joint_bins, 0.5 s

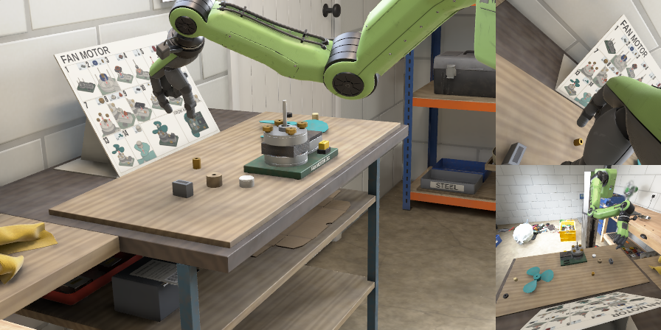R joints 30 37 84 -93 28, 537 -515 184, -20 -20 -96, 68 -73 1, 32, tips 15 15 124, 15 79 125, 7 43 74, -10 40 66. Torso joints 774. Base. Camera 428 887 491, -1 -96 -29, -100 2 -4

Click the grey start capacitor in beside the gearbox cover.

110 120 108 169 131 84 128 128 128 128 128 128 128 128 128 128 128 128 128 128 128 128
